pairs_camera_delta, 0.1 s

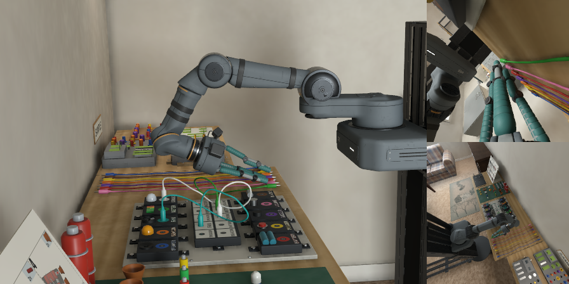R 143 95 1777, 93 34 17, -36 92 16, 23. Camera 515, -3 -98 -21

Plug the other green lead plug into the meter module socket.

position x=+6 y=+12 z=+2 rotation rx=+0.2 ry=-0.4 rz=+0.3
